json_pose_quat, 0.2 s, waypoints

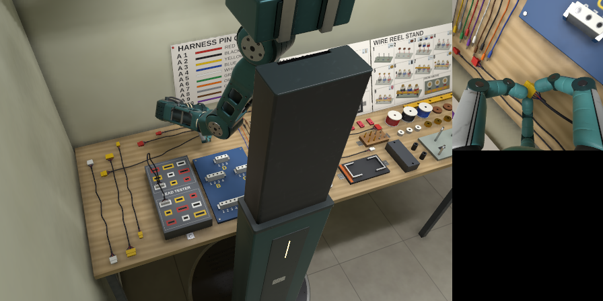R 393 25 832, 2 -43 -90, -7 90 -43, 17, tips 0 -9 129, 18 10 136, -18 10 136. Base. Camera -611 385 1924, 61 -26 -75, -37 -93 2
{"arm": {"position": [0.393, 0.025, 0.832], "rotation": [0.002, -0.034, 0.975, -0.221], "gripper": 0.017, "thumb": [0.000, -0.009, 0.129], "index": [0.018, 0.010, 0.136], "middle": [-0.018, 0.010, 0.136]}, "base": [0.000, 0.000, 0.000]}

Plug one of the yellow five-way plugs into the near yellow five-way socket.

{"arm": {"position": [0.399, -0.004, 0.861], "rotation": [-0.007, 0.016, 0.991, -0.136], "gripper": 0.002, "index": [0.000, 0.000, 0.121], "middle": [0.000, 0.000, 0.122]}}
